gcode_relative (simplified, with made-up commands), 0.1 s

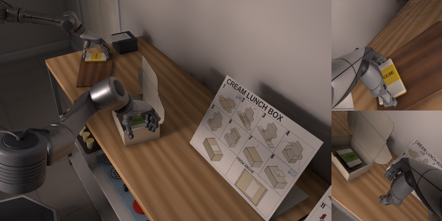R 629 -247 168, 0 0 -100, 93 36 0, 57, tips 13 14 134, 25 87 136, 6 87 136, -11 87 131. L 616 571 25, 2 -5 -100, -96 26 -3, 104, tips 8 14 130, 25 -114 134, 6 -113 135, -11 -113 131. Base. Camera 418 -1110 920, 26 75 -60, 94 -33 0

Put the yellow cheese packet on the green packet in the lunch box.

T1 G91 G1 X0.0 Y0.0 Z0.0 A0.0 B0.0 C0.0 S56.4
T2 G91 G1 X0.0 Y0.0 Z0.0 A0.0 B0.0 C0.0 S96.4
